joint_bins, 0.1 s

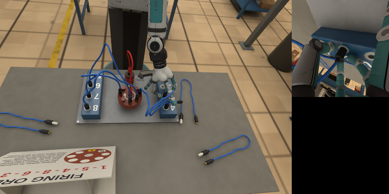R joints -18 42 114 -58 -11 -49, 607 226 885, 41 31 -86, -60 80 0, 35, tips 0 -26 146, 112 -37 130, 15 20 147, -15 21 146, -110 -36 132. Torso joints 755. Base. Camera 1055 63 1537, -54 9 -84, -2 99 12

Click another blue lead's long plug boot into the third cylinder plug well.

128 128 128 128 128 128 57 128 128 128 128 128 128 128 128 128 128 128 128 128 128 127 128 128 128 128
